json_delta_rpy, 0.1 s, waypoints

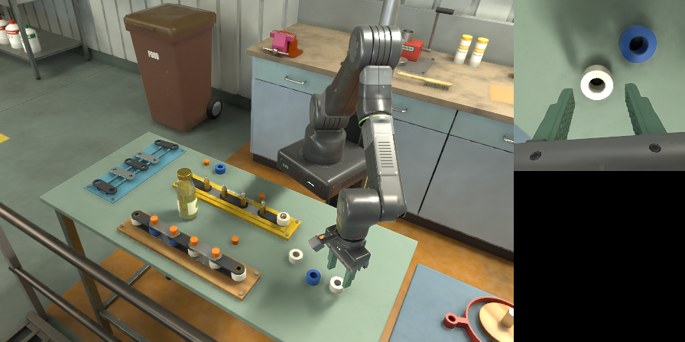R 451 412 914, 0 -1 -100, -21 -98 1, 50. Base. Camera 1015 736 1689, -52 -60 -61, -77 64 3

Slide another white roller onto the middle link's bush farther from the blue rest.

{"arm": {"position": {"x": 1.0, "y": 2.8, "z": -12.0}, "rotation": {"roll": 0.5, "pitch": -0.3, "yaw": 0.5}}, "base": {"forward": 0.5, "left": -0.6, "turn_left": 0.0}}
